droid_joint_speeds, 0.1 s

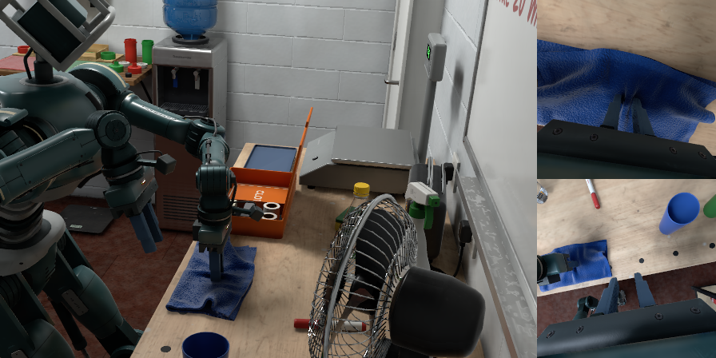R joints 129 85 -105 131 -85 92 -134, 365 -333 1068, 34 1 -94, 0 -100 0, 28. L joints 78 -9 -83 70 73 -94 78, 438 -128 897, 5 0 -100, 1 -100 0, 20. Torso joints 374. Base. Camera 685 -1337 1612, -11 92 -38, 99 14 4

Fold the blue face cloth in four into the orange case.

[0.00, -0.01, 0.00, 0.00, 0.00, 0.00, 0.01, 0.74, 0.01, 0.02, -0.02, 0.04, 0.02, 0.01, 0.03, 0.89, 0.001, 0.000, 0.000, 0.00]
